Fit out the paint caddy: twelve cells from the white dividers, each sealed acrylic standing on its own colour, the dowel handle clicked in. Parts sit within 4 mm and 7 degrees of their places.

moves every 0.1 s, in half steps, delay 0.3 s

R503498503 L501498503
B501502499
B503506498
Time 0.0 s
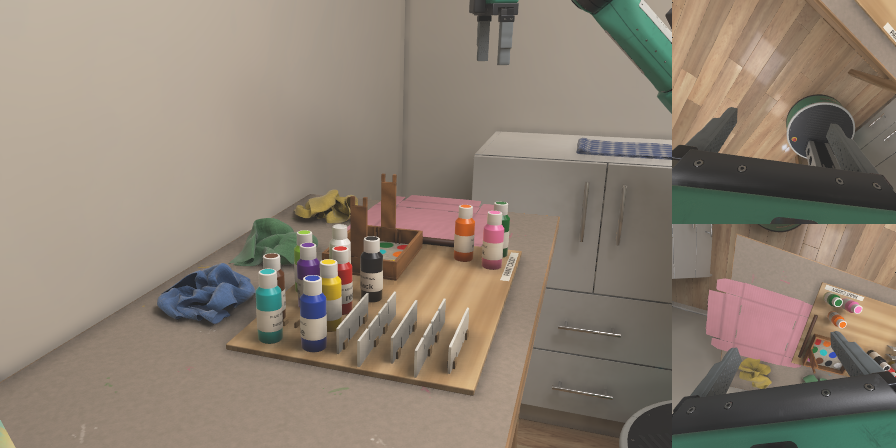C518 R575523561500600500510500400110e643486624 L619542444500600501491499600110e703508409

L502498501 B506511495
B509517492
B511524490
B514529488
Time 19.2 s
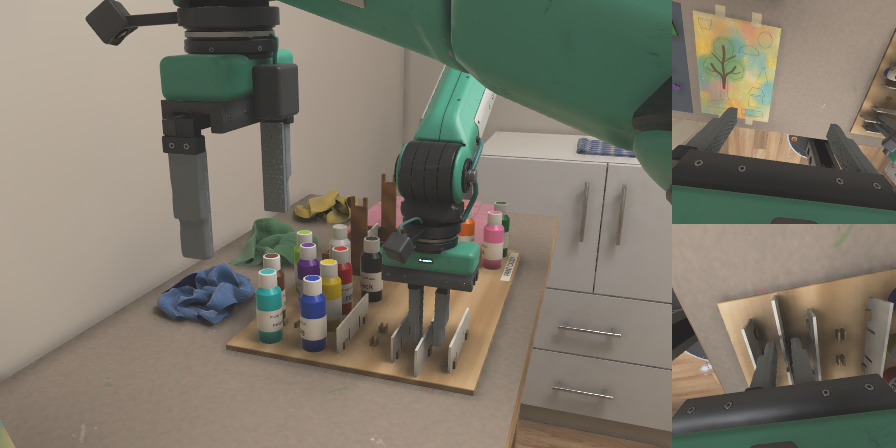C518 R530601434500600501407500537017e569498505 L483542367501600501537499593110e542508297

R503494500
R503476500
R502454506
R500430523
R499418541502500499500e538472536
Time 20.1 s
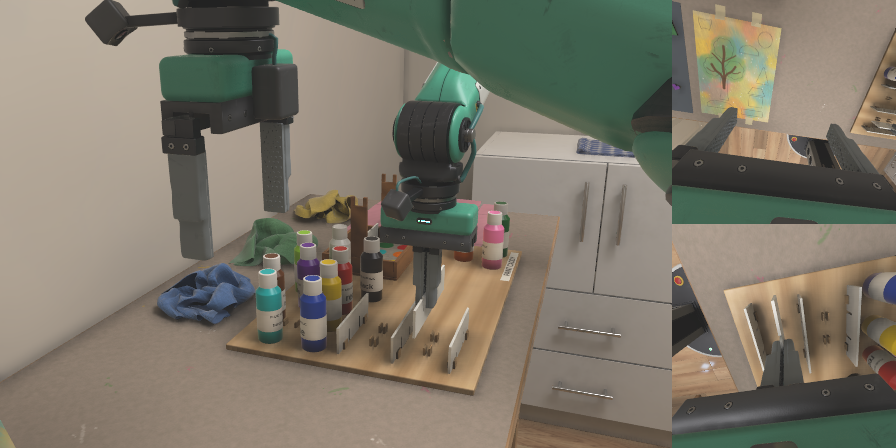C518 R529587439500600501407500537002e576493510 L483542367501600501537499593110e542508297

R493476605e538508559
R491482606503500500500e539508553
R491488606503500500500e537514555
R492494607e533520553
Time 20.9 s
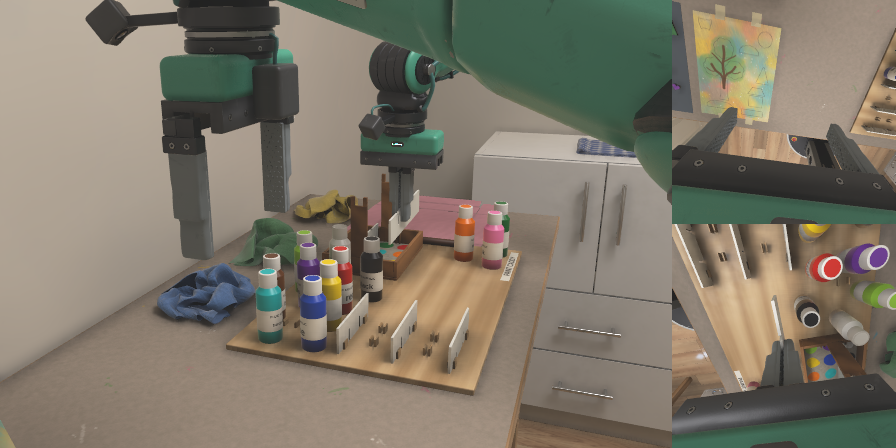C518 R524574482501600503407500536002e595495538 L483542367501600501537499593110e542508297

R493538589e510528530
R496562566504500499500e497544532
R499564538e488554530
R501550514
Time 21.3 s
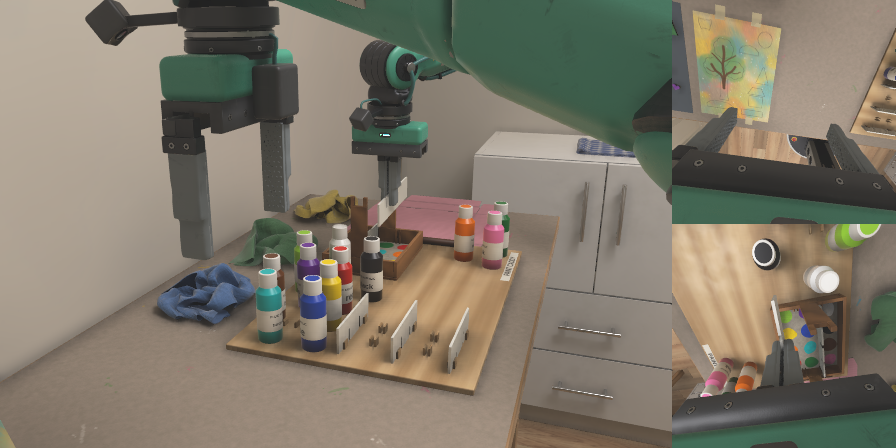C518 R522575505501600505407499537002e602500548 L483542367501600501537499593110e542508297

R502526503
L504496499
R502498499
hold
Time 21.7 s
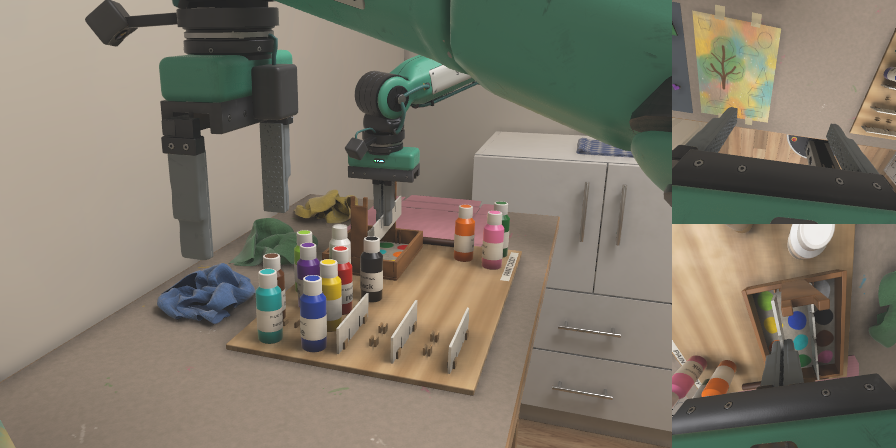C518 R521588515502600507407499537002e601509554 L483542367501600501537499593110e542508297

hold
hold
R501500502
R500504503499500498500
R500508503
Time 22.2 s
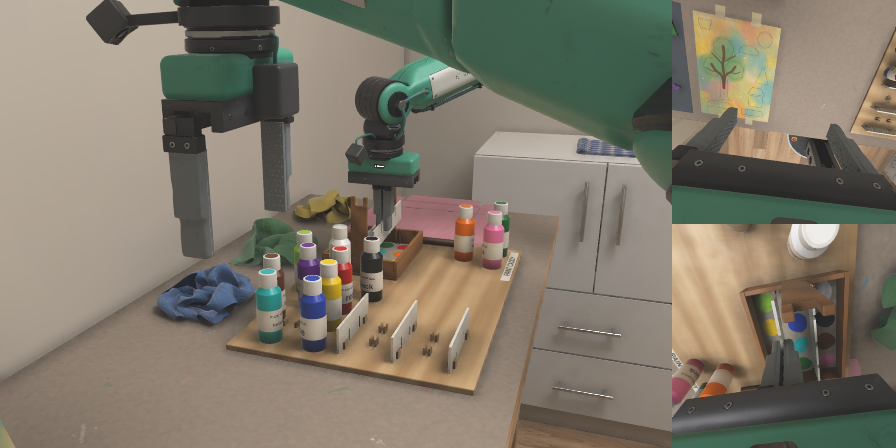C518 R521589515502600507407499537002e601510554 L483541367501600501537499593110e542508297

R498510501
R501510502
R502508499
R501506494
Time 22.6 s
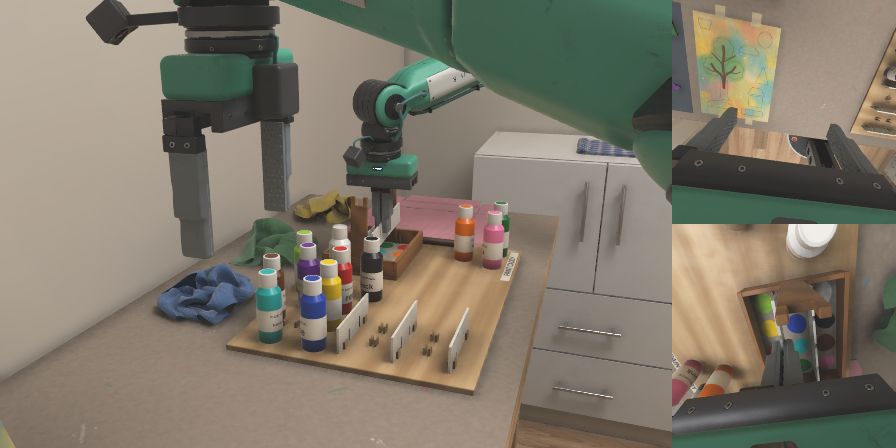C518 R520590515503600507407500537002e600511554 L483541367501600501537499593110e542508297

R501508494
R502508499
R503510500498500501500
R503510500497500502500
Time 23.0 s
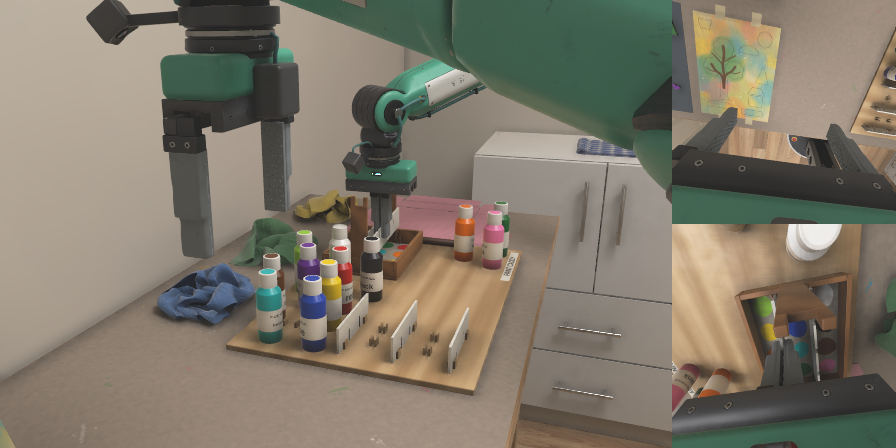C518 R520592515503600507407500537002e599512554 L483541367501600501537499593110e542508297

R504510502496500501500
R504508502496500501500
R501508502494500502500
R501510502
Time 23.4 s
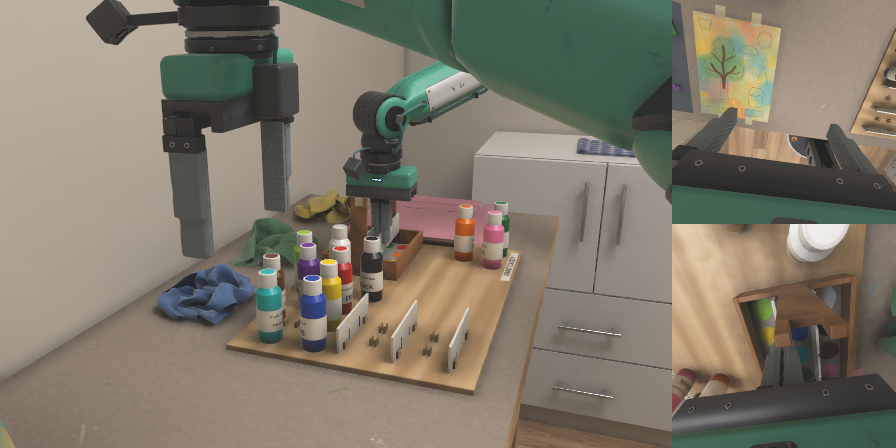C518 R520595515502600505407500536002e599513554 L483541367501600501537499593110e542508297

R503510500497500502500
R503510500
R503510500498500501500
R503506500498500501500
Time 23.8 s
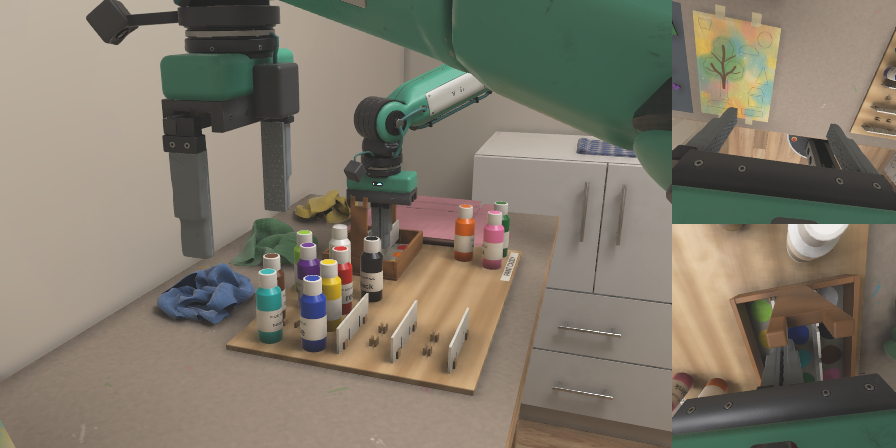C518 R520597515501600502407500536002e599515556 L483541367501600501537499593110e542508297

R503502500498500501500
hold
hold
hold
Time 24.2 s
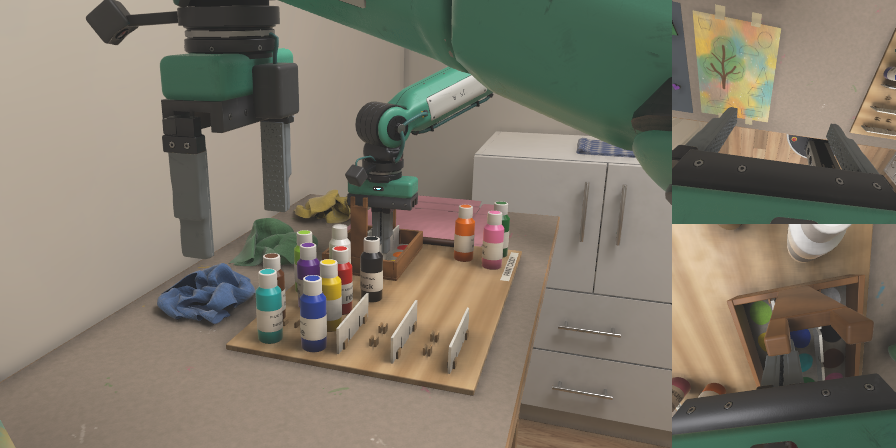C518 R520599515500600501407500536002e600516557 L483541367501600501537499593110e542508297

R503500500500500500516
hold
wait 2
R500494500
R501476502
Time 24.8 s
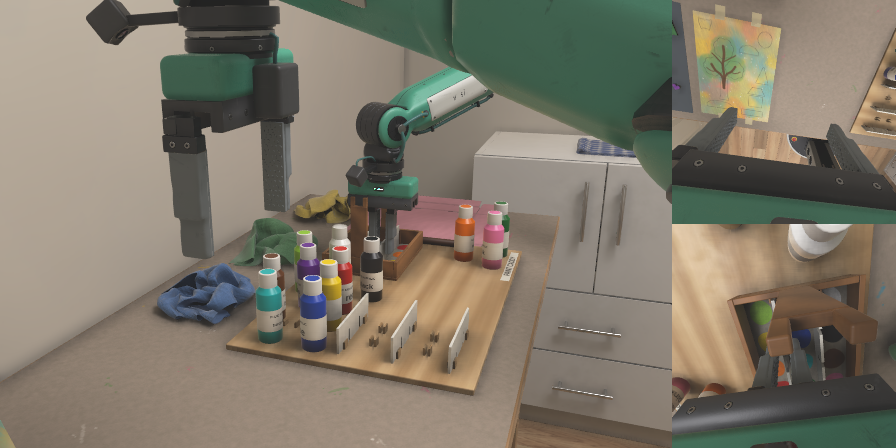C518 R520599515500600501407500536018e600517557 L483541367501600501537499593110e542508297

R503452500
R503424500e514470492
R502404499e515462486
R497396487e508462481
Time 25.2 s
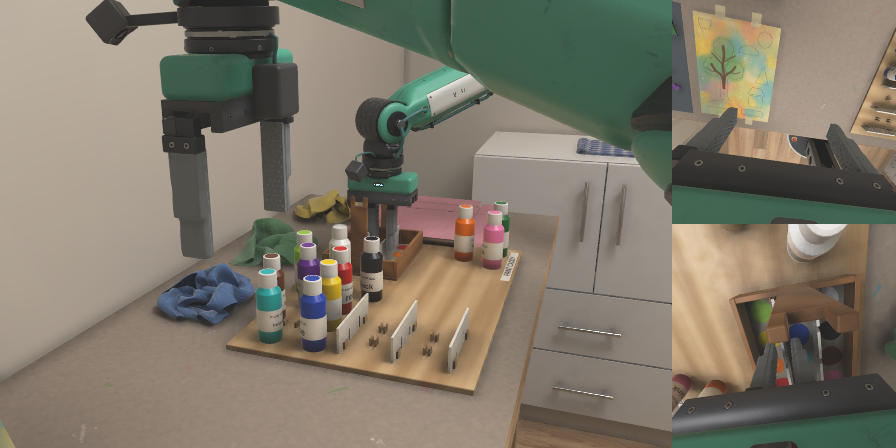C518 R520596515500600501407500536018e600516557 L483542367501600501537499593110e542508297

R494404466e495462474
R488430436e473466462
R483462409e455472452
R480486396e444478445
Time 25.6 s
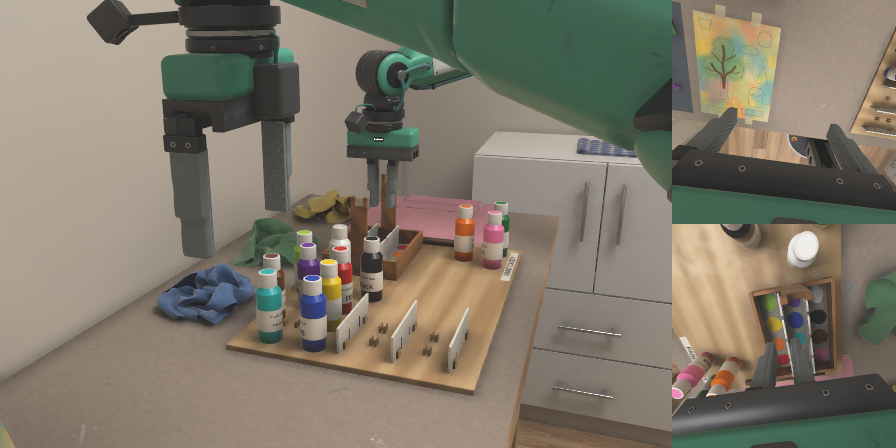C518 R520576513500600500407500537018e604508555 L484541367501600501537499593110e542508297

R479494392e442484441
R481498394e442488439
R482498395e444490435
R481498394e444492432
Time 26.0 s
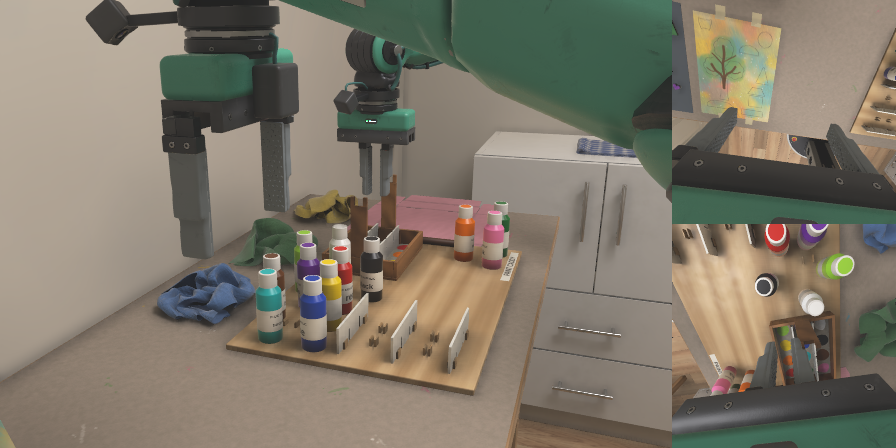C518 R516568493500600501407500536018e596501545 L483542367501600501537499593110e542508297

R482502395e446496430
R482516402498502501500e447504432
R485534415e451512440
R491546446e463518463
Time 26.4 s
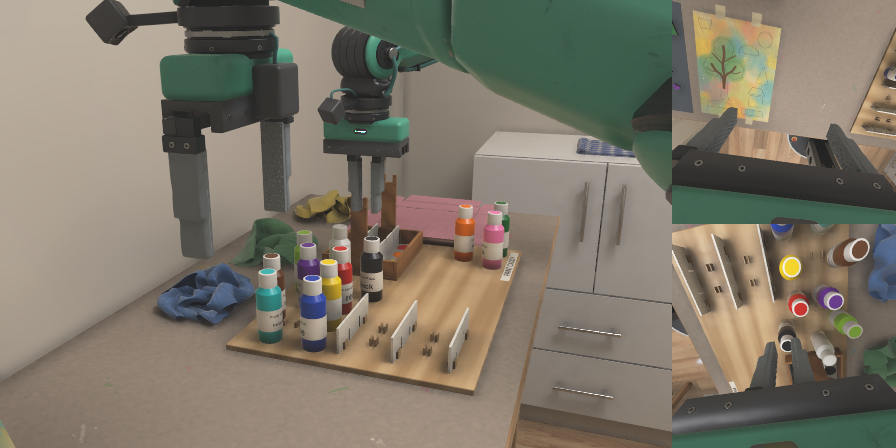C518 R511568469500600501407500536018e584498530 L483541367501600501537499593110e542508297

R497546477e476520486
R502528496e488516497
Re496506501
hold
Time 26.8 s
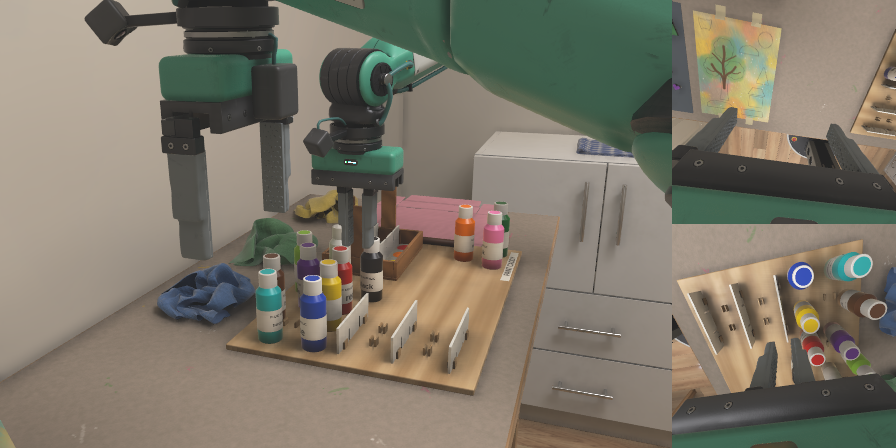C518 R508576453500600501407500537018e574500518 L483542366501600501537499593110e542508297

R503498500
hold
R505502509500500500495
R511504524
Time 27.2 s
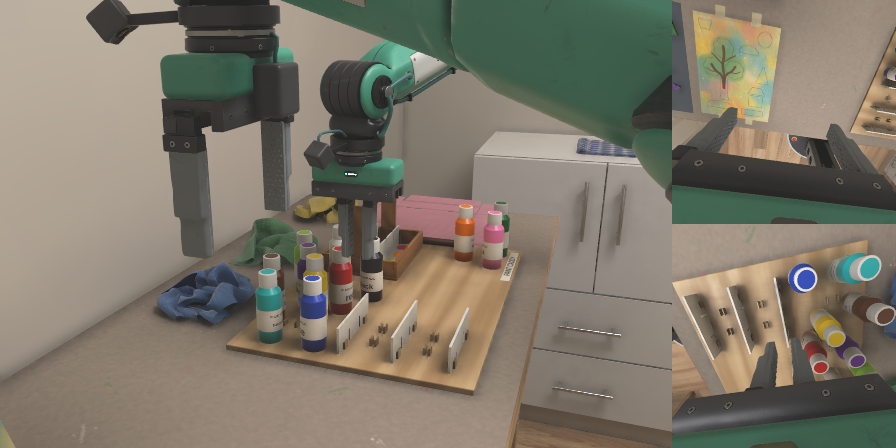C518 R508579453500600500407500537018e573501517 L483541367501600501537499593110e542508297

R513526530
R511560524
R508580514500498500500e482532509
R505578506e480532500
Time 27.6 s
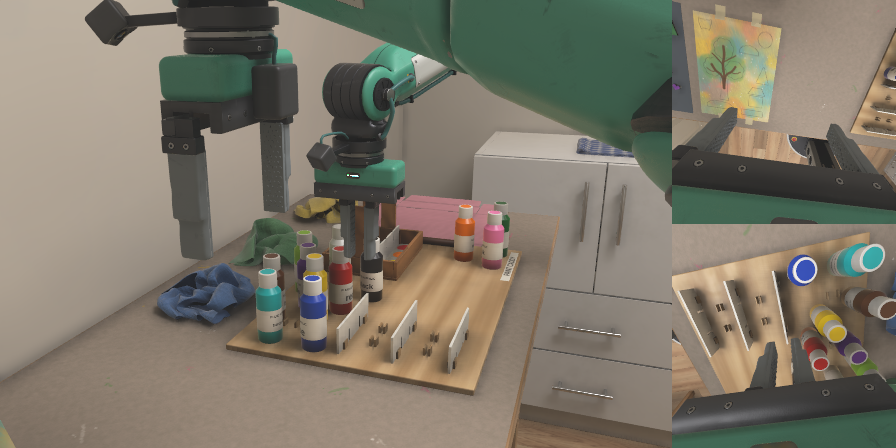C518 R509580456500600500407500537018e574501519 L483542367501600501537499593110e542508297

R504562502e480528498
R503542500e486522498
R503522500e490514497
Re494508499
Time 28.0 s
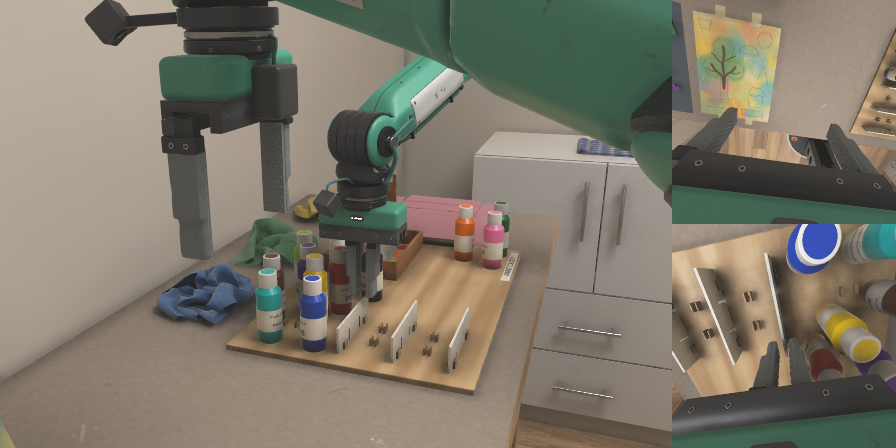C518 R510597458500600500407500536013e571507522 L483542367501600501537499593110e542508297

R501498502
hold
hold
R503498500500500500487
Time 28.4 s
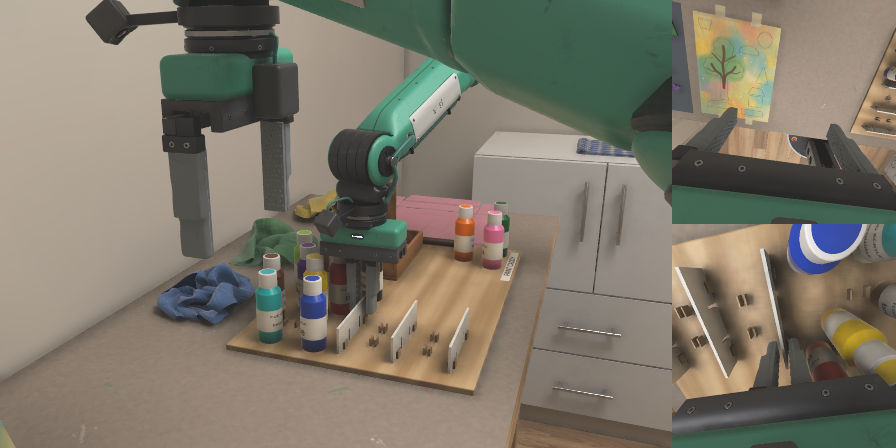C518 R510601458500600500407500536013e570510522 L483541367501600501537499593110e542508297

hold
hold
hold
R503486500
R503466500
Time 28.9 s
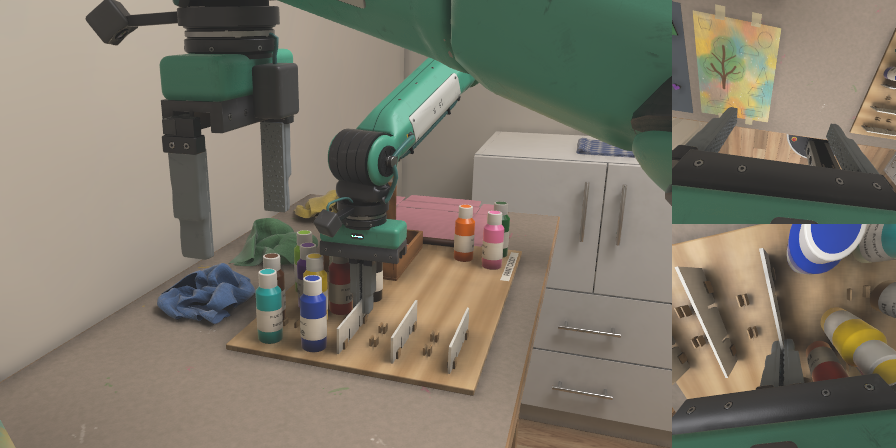C518 R510601459500600500407500536002e570510522 L483542367501600501537499593110e542508297

R501438502
R502412503
R504404502500502500500e526462498
R503412500500504500500e522464493
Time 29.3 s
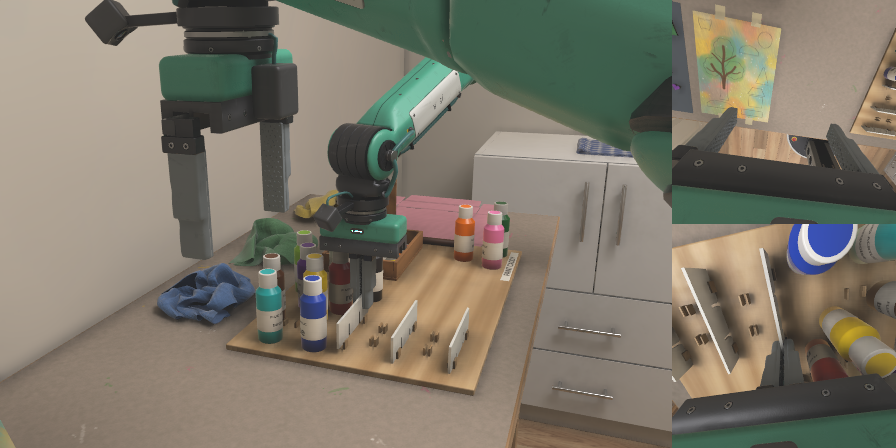C518 R510598458500600500407500536002e570509522 L483542367501600501537499593110e542508297

R504428505500514500500e519472495
R504444515497526500500e521476501
R508456524497534500500e525478509
R511464534498536501500
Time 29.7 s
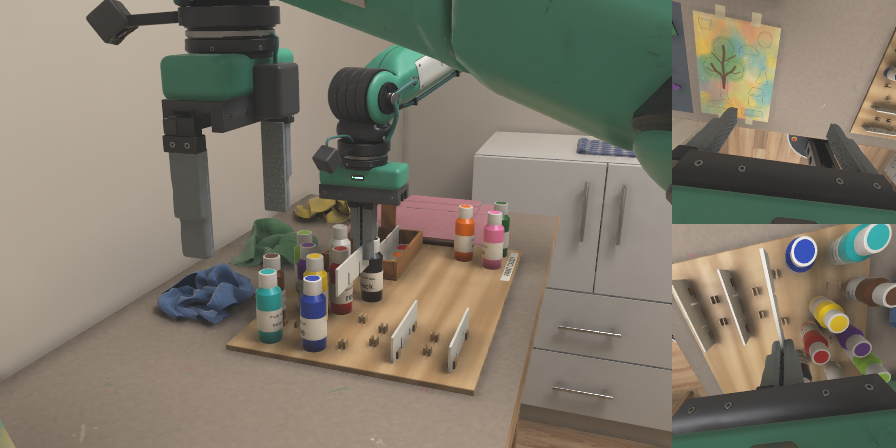C518 R510579458500600500407500538002e576501522 L483541367501600501537499593110e542508297

R513472540498536501500
R515478542498536501500
R514482545500536503500
R515488549500538503500
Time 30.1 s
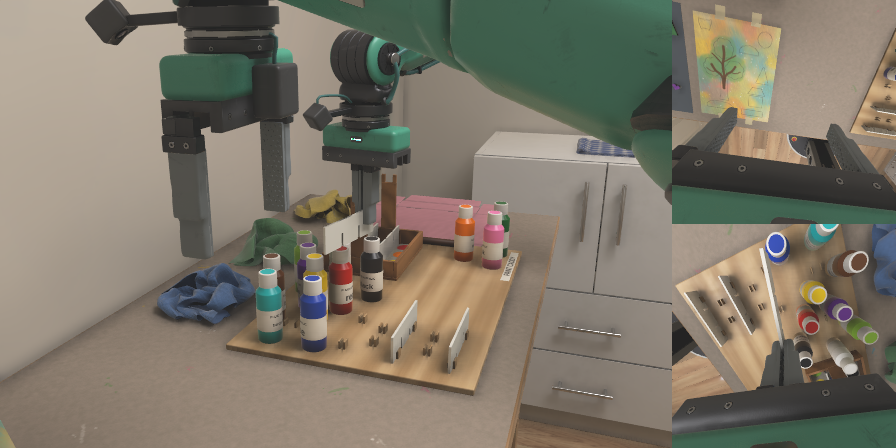C518 R511569463499600499419500558002e582495524 L483541367501600501537499593110e542508297

R517490548498538501500
R515492549498536501500e531488517
R515494549498536501500
R517496548501536502500
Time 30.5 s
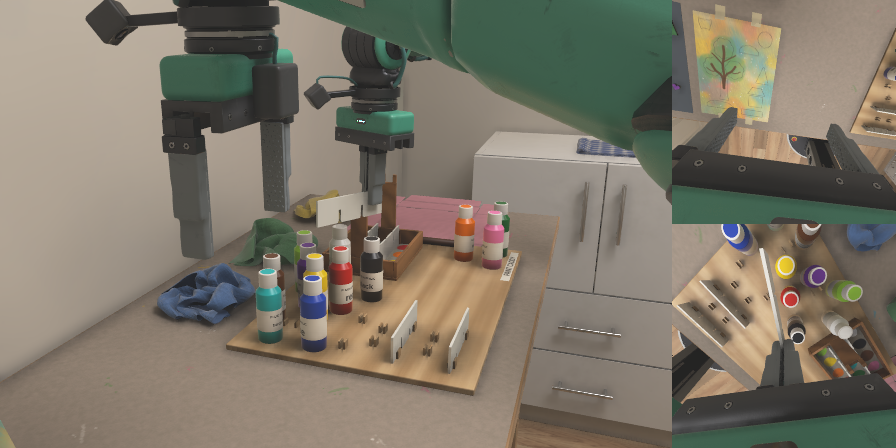C518 R514565473497600498438500579002e590492530 L483542367501600501537499593110e542508297

R515498549501536502500
R515498549500536503500
R515498549500536503500e526512533
R515498549500536503500e521516534
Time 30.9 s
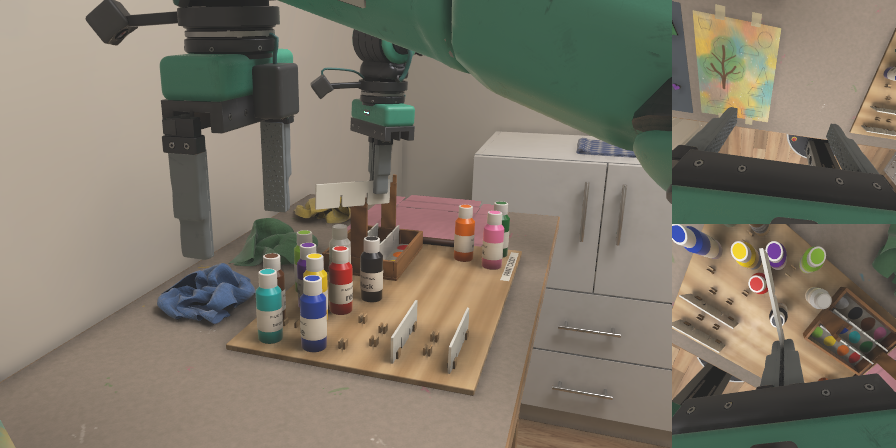C518 R517564484496600498463500593002e597490534 L483542367501600501537499593110e542508297

R515502549501536502500e520516532
R515502549501536502500e521520534
R514510547500536503500e517528535
R512522541500536503500e511532534
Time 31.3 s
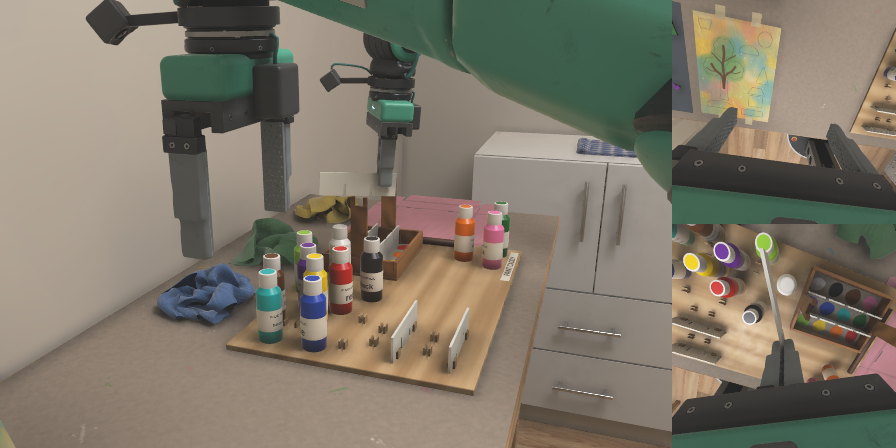C518 R519564494493600499490500599002e604491540 L483541367501600501537499593110e542508297

R512534531501536502500e503524523
R510542523501536502500e497518515
R507552515501528502500e489532521
R504572512e483544523
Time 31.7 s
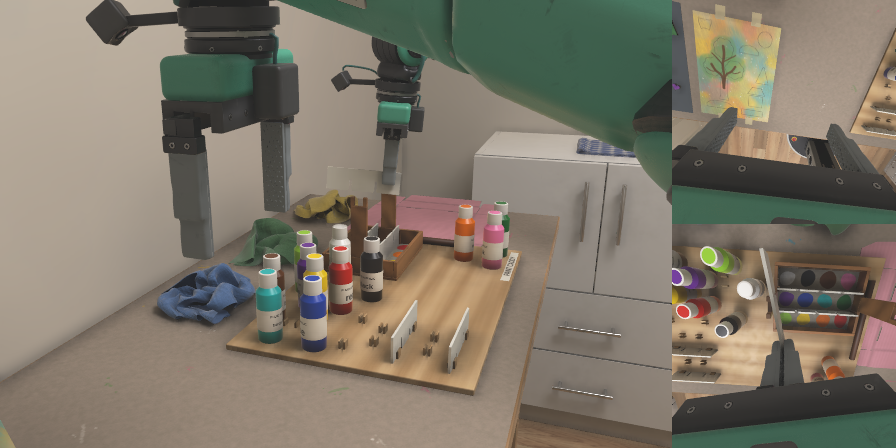C518 R522567504492600502518500598002e608496548 L483541367501600501537499593110e542508297

R503576508e481536515
R504564505498500501500e483532513
R503538500e487528513
R504516499e492518506
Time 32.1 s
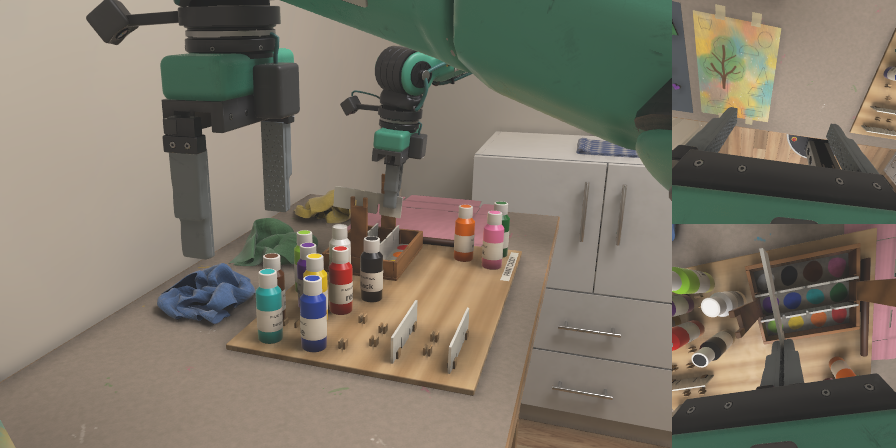C518 R523579508492600504536499593002e607502552 L483542367501600501537499593110e542508297

hold
hold
hold
R500500500
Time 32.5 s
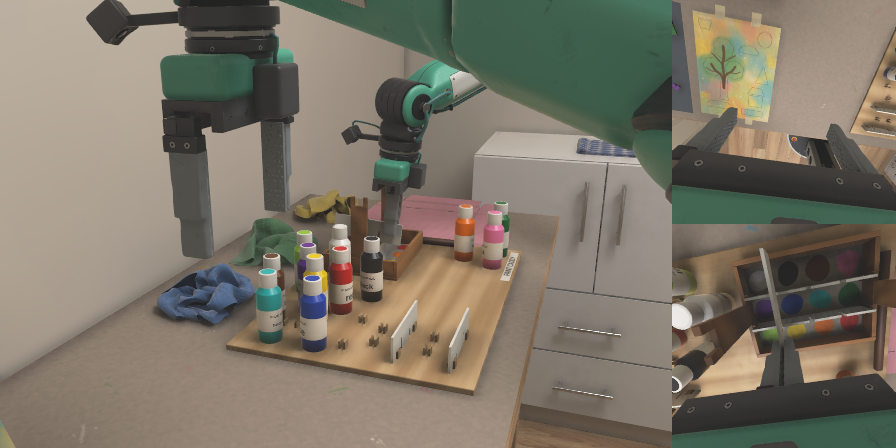C518 R523589509491600503536500593002e605508555 L483542367501600501537499593110e542508297

R502506499502500499500
R502510499
R502510499
R502510499
R503510500
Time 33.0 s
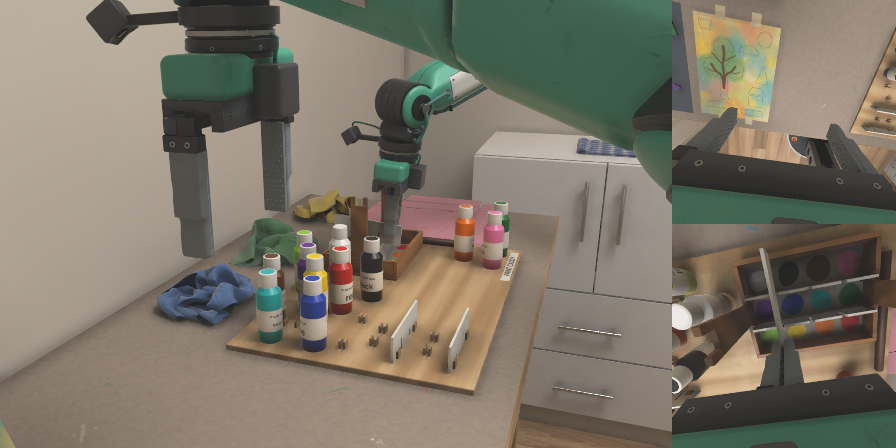C518 R523590509492600504536499593002e604508554 L483541367501600501537499593110e542508297

R506508501
R507506499
R504506499
R503508500
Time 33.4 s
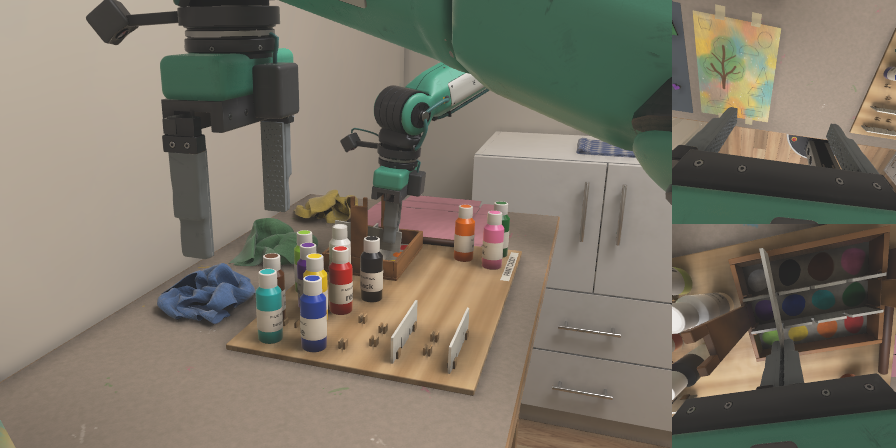C518 R523592508492600504536499593002e603508554 L483541367501600501537499593110e542508297

R503510500499500498500
R501510502499500496500
R500508500498500494500
R500508500498500494500
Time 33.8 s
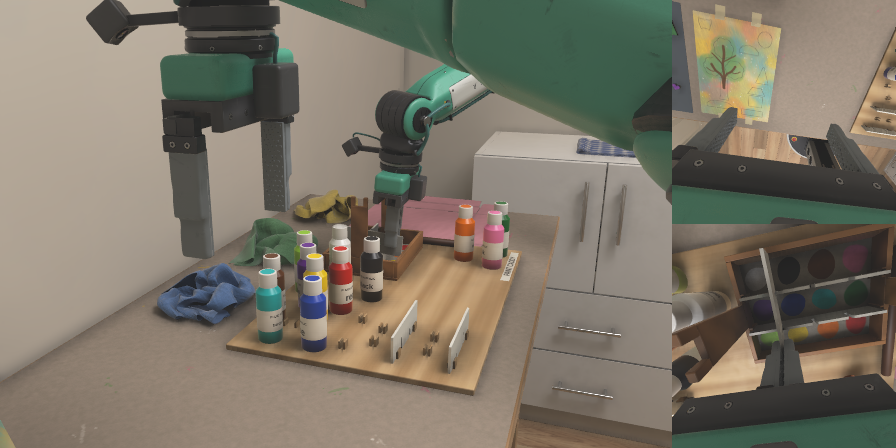C518 R524594508492600504536499593002e603509555 L483541367501600501537499593110e542508297

R503510500498500494500
R503510500496500495500
R501510502498500497500
R501510502499500496500
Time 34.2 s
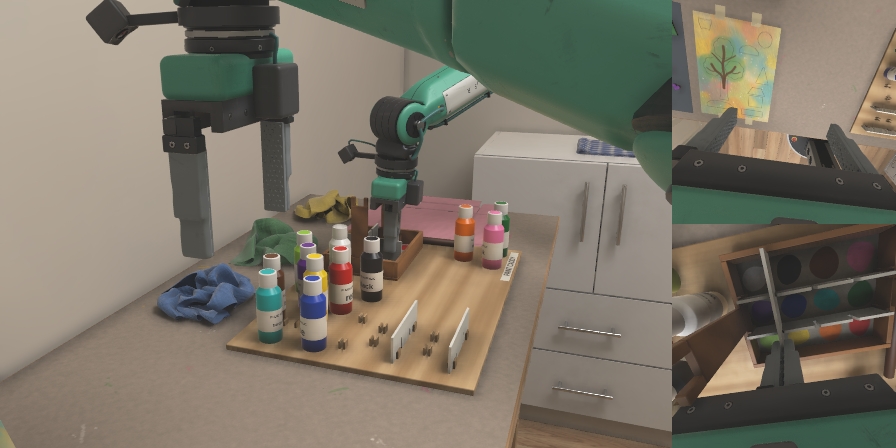C518 R523596508496600503536499593002e601511554 L483541367501600501537499593110e542508297

R503506500
hold
hold
R503500500500500500516
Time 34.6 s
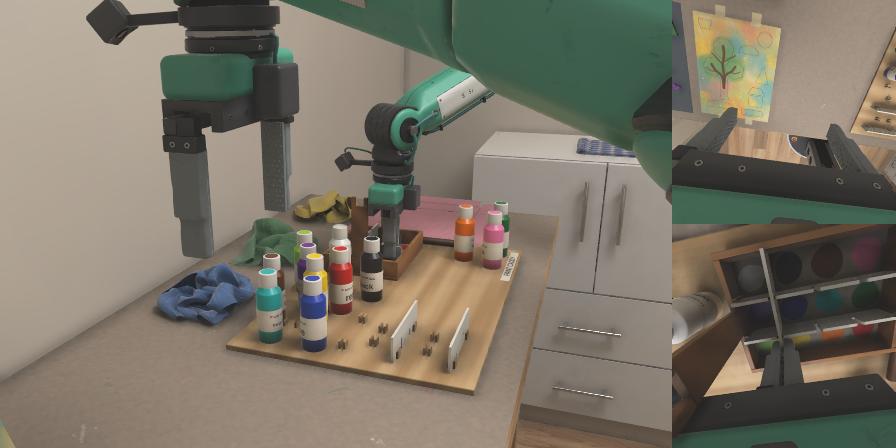C518 R523599508500600501536499593002e599513554 L483541367501600501537499593110e542508297

hold
hold
hold
R503492500
